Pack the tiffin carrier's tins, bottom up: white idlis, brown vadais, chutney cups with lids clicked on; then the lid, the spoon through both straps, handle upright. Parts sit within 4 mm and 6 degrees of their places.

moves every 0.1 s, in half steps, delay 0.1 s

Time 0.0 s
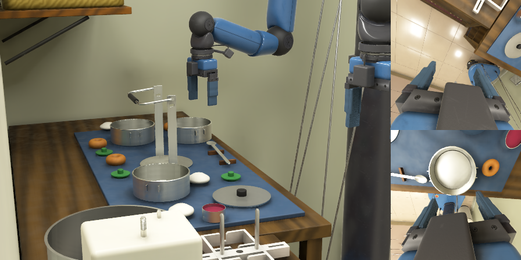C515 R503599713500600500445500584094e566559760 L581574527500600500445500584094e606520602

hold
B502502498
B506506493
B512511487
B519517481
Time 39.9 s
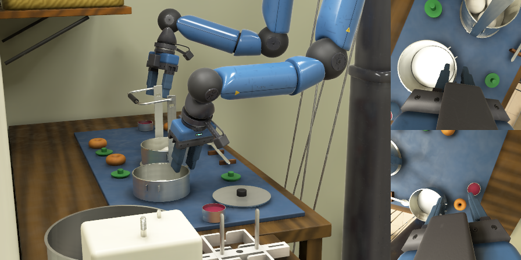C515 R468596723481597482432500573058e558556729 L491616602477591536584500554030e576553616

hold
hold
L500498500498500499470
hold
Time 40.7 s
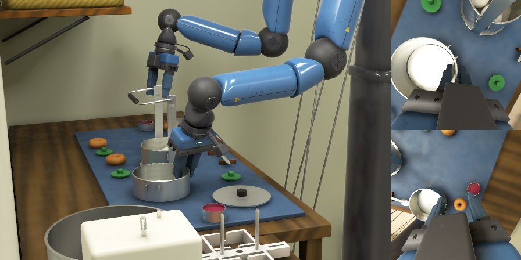C515 R468596723481597482432500573058e558556729 L491619602477591535584501554014e576553616

hold
hold
hold
hold
L500478500
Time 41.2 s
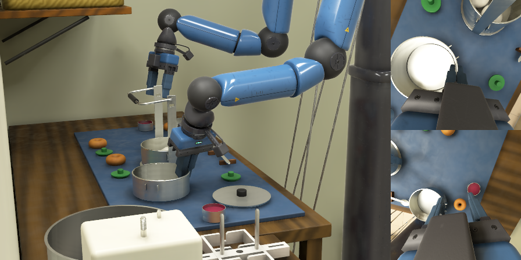C515 R468596723481597482432500573058e558556729 L491619602477591535584500554006e575553616

L499454502500498500500
L499426510500492500500
L499404521501486503500
L498396531501478503500
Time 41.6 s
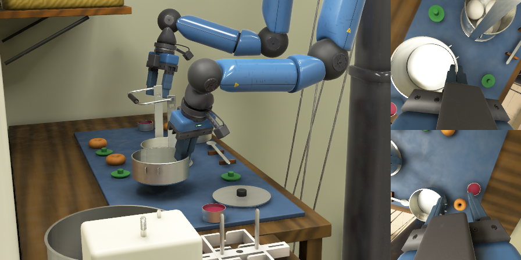C515 R468596723481597482432500573058e558556729 L490607603475591533581501558006e577553617

L495396539499470502500
L495398545499468504500
L495398547498466506500
L493404552499466504500
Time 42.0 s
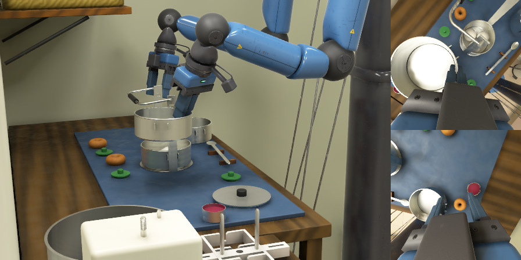C515 R468596723481597482432500573058e558556729 L490584612466590525566504575006e582555621

L491414563499470504500
L490434579499478502500
L488456595500484500500
L487478606501490498500
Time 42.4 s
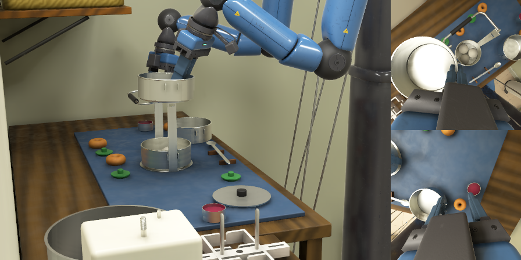C515 R468596723481597482432500573058e558556729 L488567628460590516549506587006e580555624

L488494610501494498500
L488502610
L488506602503498499500
L492512578
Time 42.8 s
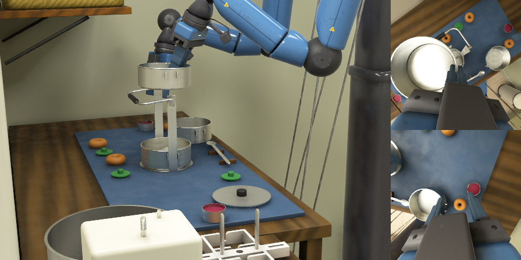C515 R468596723481597482432500573058e558556729 L485566652460591514545505589006e576554630

L494514549500498500500
L497510520
L501502504
hold
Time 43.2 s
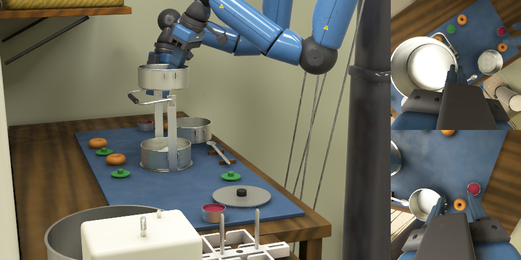C515 R468596723481597482432500573058e558556729 L484568661461591514543505590006e574553633

hold
L501504498505502498500
L501508498510502495500
hold
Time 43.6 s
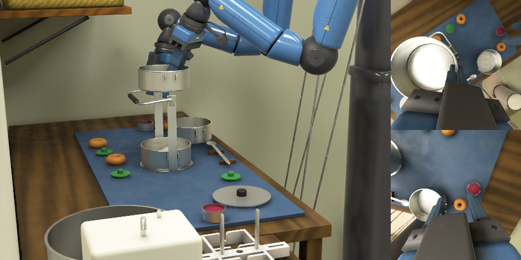C515 R468596723481597482432500573058e558556729 L484569661462591517544502590006e574553633

hold
hold
L501508503500498500500
L503518503
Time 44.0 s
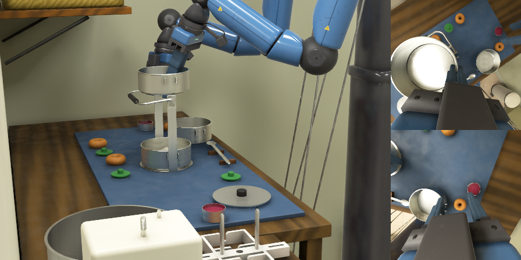C515 R468596723481597482432500573058e558556729 L484569661463591519544500590006e574553632

L502520501
L500520500500500500500
L501520498
L501520498
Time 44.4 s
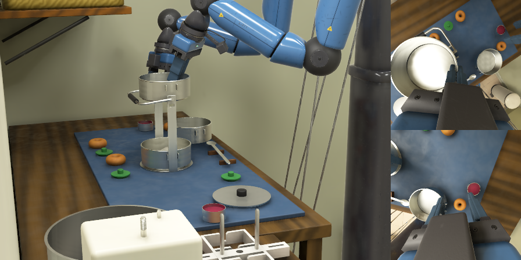C515 R468596723481597482432500573058e558556729 L484574661463591519544499590006e576554632

L500518500
L500516500
L502510501
hold
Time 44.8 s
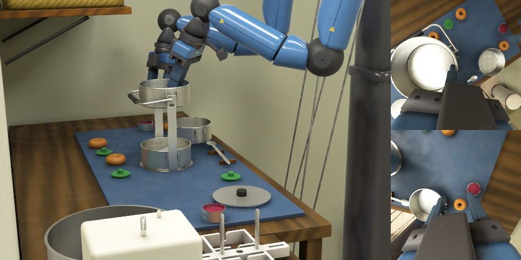C515 R468596723481597482432500573058e558556729 L484578661463591519543499590006e578554631

hold
hold
L498520499
L498544499
L500568500
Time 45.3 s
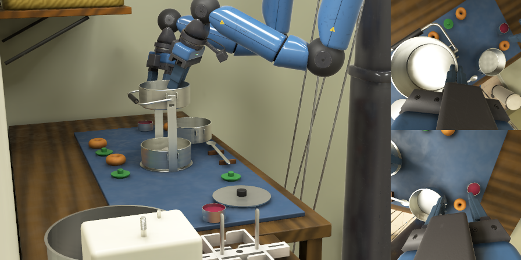C515 R468596723481597482432500573058e558556729 L484580661463591519543499590006e578554631

L500584500
L501586498
L501576498
L502552501
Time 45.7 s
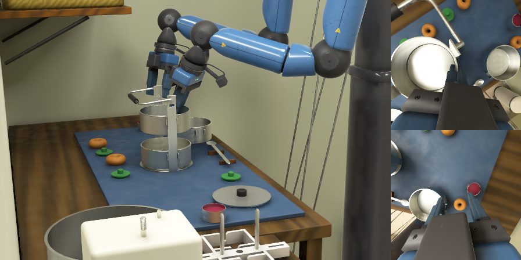C515 R468596723481597482432500573058e558556729 L484598661463591519544499590006e582555630

L502530501500500500516
L500514500
hold
hold
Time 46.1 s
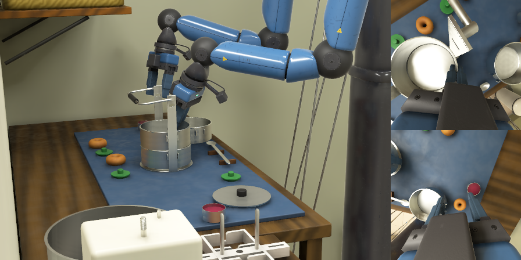C515 R468596723481597482432500573058e558556729 L484606661463591519544499590006e583555630

hold
hold
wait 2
R487504489500500500505 L502482501
R470510475 L502462501
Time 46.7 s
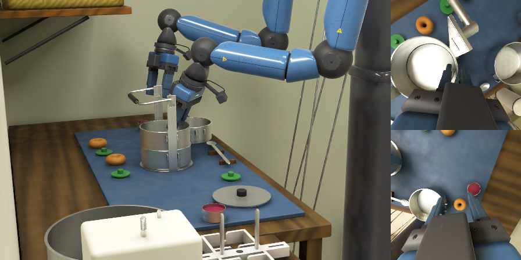C515 R468596723481597482432500573058e558556729 L484606661463591519544499590022e583555630

R449518457503500499500 L501454496
R431524442503500497500 L504452489500496500500
R418528432503500497500 L514462465499490497500
R415530428503500497500 L526478437498484495500
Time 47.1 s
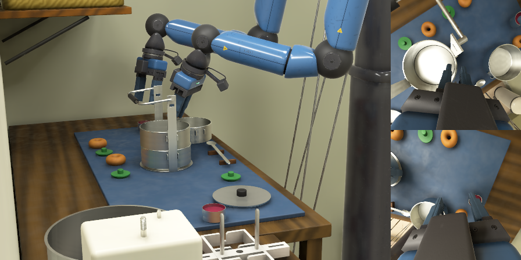C515 R458600714482597484432500573063e547555728 L484596660462591518542499591022e583555630

R415530427505500498500 L535488410498478495500
R417530427503500497500 L543492394498472495500
R423528434503500497500 L545494388498470493500
R432528441503498497500 L543496388498472493500
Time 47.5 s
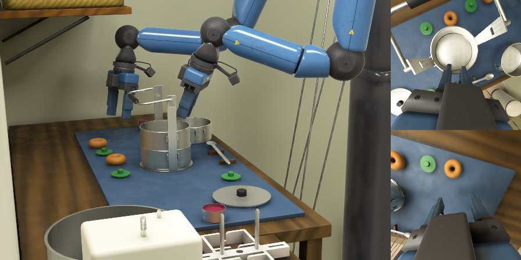C515 R439608698486598487432500573063e526547721 L492593642464593511527499596022e591556627

R452532460 L538496388498472493500
R476530483 L538498388498470493500
R493520496 L539498386498470493500
L539498386498472493500
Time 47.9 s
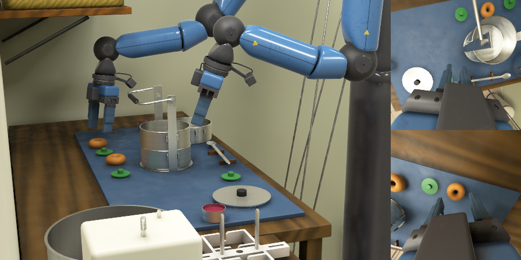C515 R428615689488599488431500573063e511538715 L501592616467594503505499600022e597556626

L539498386498472493500
L537498386498470495500
L535502392499472496500
R498500499 L531510403500476494500
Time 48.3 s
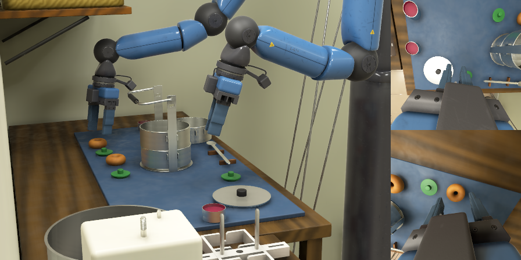C515 R428615689487598488431500573063e510537715 L509591592472596496483499599022e596556626

L520518435499484496500
L510524463499490497500
L505516485
hold
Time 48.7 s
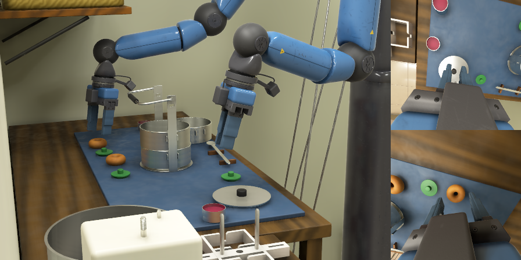C515 R428615689487598488431500573063e510537715 L514595576475597493470499595022e594556624

hold
hold
R500518500502502501497
R501536498
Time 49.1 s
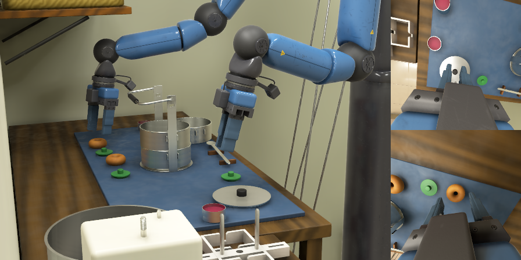C515 R428615689487598488431500573063e510537715 L515596576475597492470500595022e594556624

R501542498500500500500
R500540500
R499522502
hold
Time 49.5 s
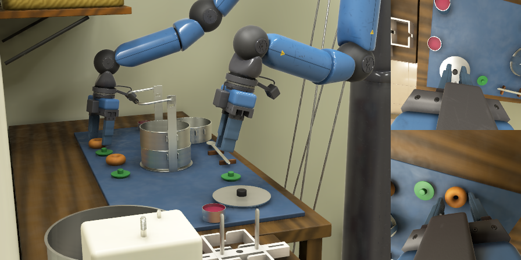C515 R428624688487599489432500573060e506534714 L515596576475597492470500595022e594556624

R502500501
R502500501500500500497
hold
R500500500500500500497 L500500500
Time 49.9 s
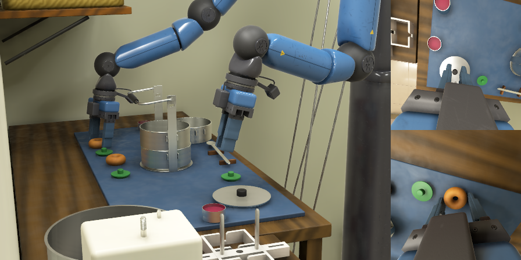C515 R428625689487598488432500573057e506533714 L515596576475597492470500595022e594556624

R500500500
R500498500500500500497
hold
R502500501500500500497
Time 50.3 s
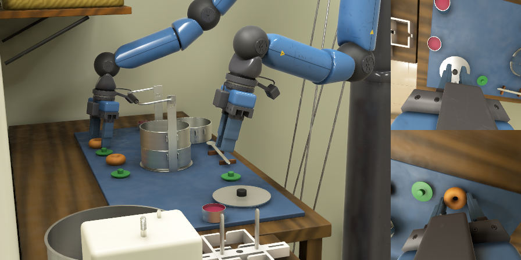C515 R428625689487598488432500573051e506533714 L514596576475597492470500595022e594556624

R500500500
hold
hold
R500480500
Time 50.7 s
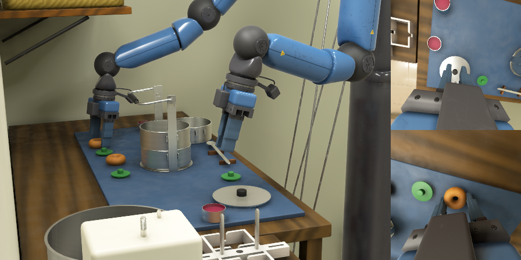C515 R428625689487598488432500573049e505533713 L515596576475597492470500595022e594556624

R507462498500500500497
R528454493500504500496
R552452490500506500508
R575454485501508498500
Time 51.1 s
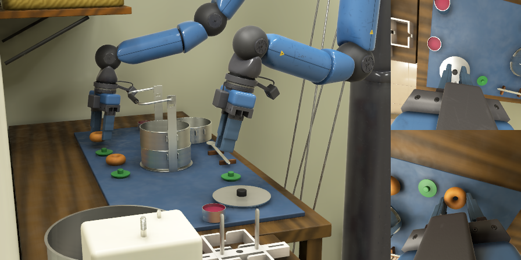C515 R430618688487598489433500574048e512539715 L514596576475597492470500595022e594556624

R593458481501512498500
R604462481501514498500
R606464479501512498500
R606464479501512496500
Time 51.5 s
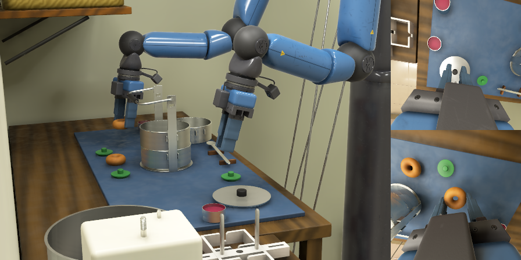C515 R449609684486599490439500579048e533550717 L515596576475597492470500595022e594556624

R607464477501514496500
R604464468501516496500
R599464458503516497500
R586468441503518499500
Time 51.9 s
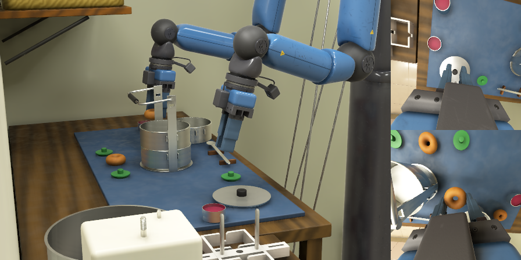C515 R473600679487599493448499585049e550555721 L515596576475597492470500595022e594556624

R570474420501520498500
R538480407498518499500
R498486400499516502500
R460494406499516502500
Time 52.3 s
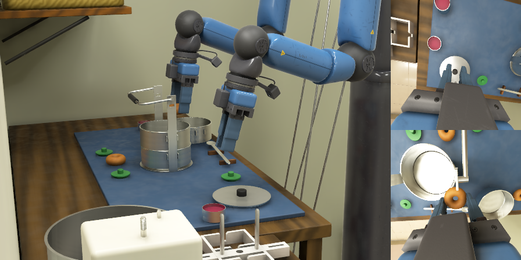C515 R488594663486599496460498592049e553555718 L515596576475597492470500595022e594556624

R430500421497512503500
R428508444497508503500
R448516467497504503500
R471516486
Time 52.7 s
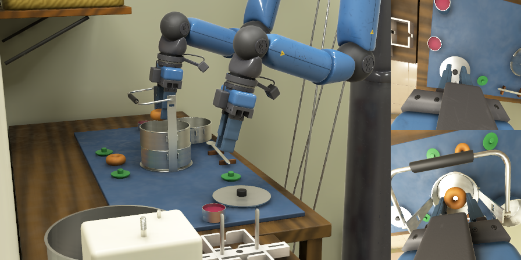C515 R476594645484599496469498595049e540550704 L514596576475597492470500595022e594556624

hold
hold
hold
R500504500
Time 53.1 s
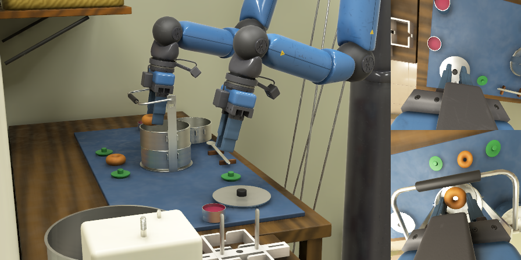C515 R472596644483598495470499595049e538548702 L515596576475597492470500595022e594556624

R502518501
R504534501500502500500
R502546501
R501550503
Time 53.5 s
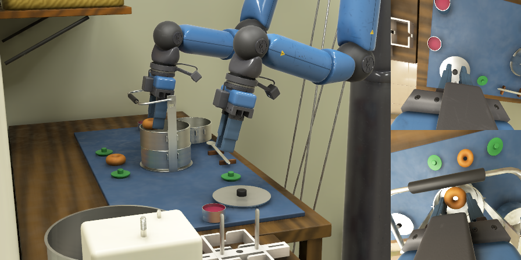C515 R472601644483598496470499595049e538549703 L514596576475597492470500595022e594556624

R501540503
R500526500500500500510
R500512500500500500507
hold
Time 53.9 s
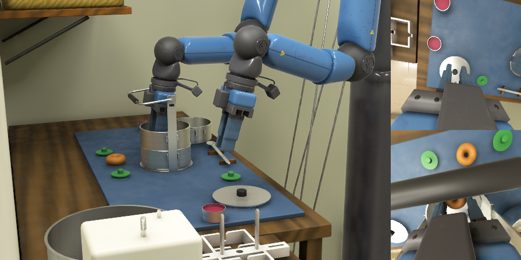C515 R472610644483598496470499596049e539549703 L515596576475597492470500595022e594556624

hold
hold
hold
hold
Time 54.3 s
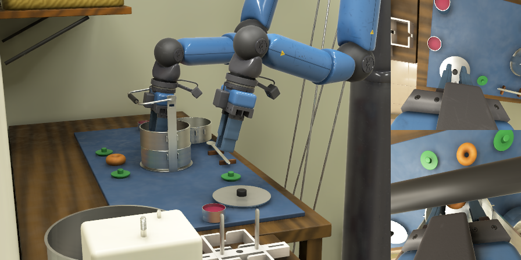C515 R472610644483598496470499596056e539549703 L515596576475597492470500595022e594556624

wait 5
R500480500
R500460500
R500446500
R506440502500498500500
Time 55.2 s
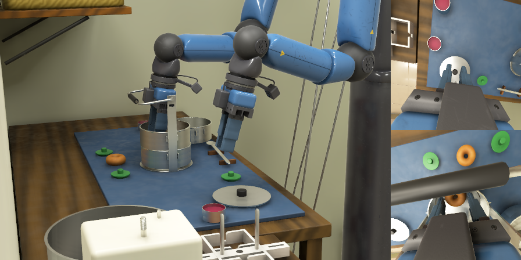C515 R472606644483598496470499596056e539549703 L514596576475597492470500595022e594556624

R523452508501492498500
R544470519502484494500
R566486542503472492500
R577498565503460491500
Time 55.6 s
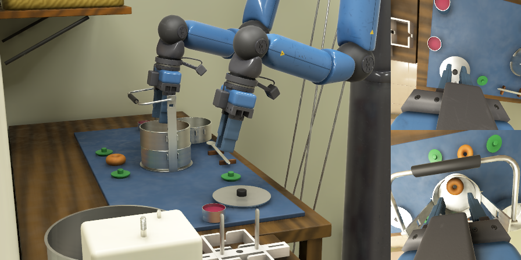C515 R477595646485599495464499593056e541550705 L514596576475597492470500595022e594556624

R558506590506454489500
R531512608506452489500
R507516616508452490500
R489516619510454491508
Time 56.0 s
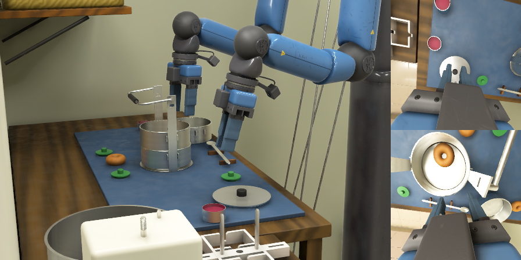C515 R490596665494600495435500576056e552555719 L515596576475597492470500595022e594556624

R483516619509456492500
R480518620508454494500
R480520620510454495500
R482524621512454496500
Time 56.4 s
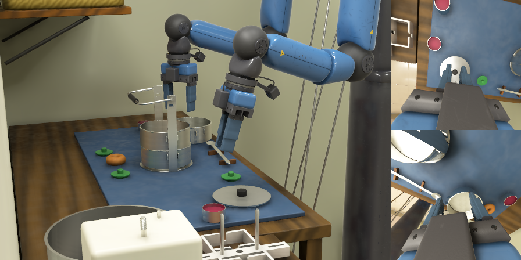C515 R487599691501600499413501549064e557556725 L514596576475597492470500595022e594556624

R482528621511454498500
R479532617513454498500
R479540611513458500500
R480544597510462501500
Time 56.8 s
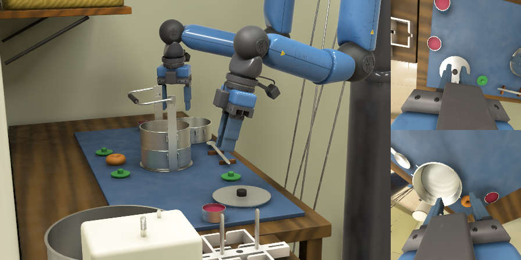C515 R483605717502600508401501516064e559556728 L515596576475597492470500595022e594556624

R486542567508474501500
R492536535506486502500
R495522515
hold
